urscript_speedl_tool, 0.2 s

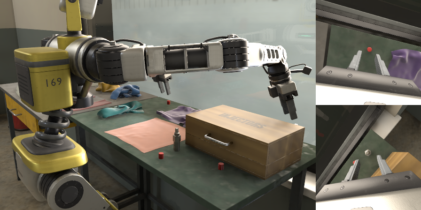R 453 323 989, 35 94 0, -2 0 -100, 50. L 36 375 1540, 24 95 20, 62 1 -79, 40. Base. Camera 1207, 0 28 96, 100 1 0

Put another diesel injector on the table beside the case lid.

speedl(in_tool([0.003, 0.002, 0.051, 0.00, -0.06, 0.00]), a=5) # right
rq_move(132) # right
speedl(in_tool([0.000, 0.000, 0.000, 0.00, 0.00, 0.00]), a=5) # left
rq_move(163) # left
set_base([0.000, 0.000, 0.00])
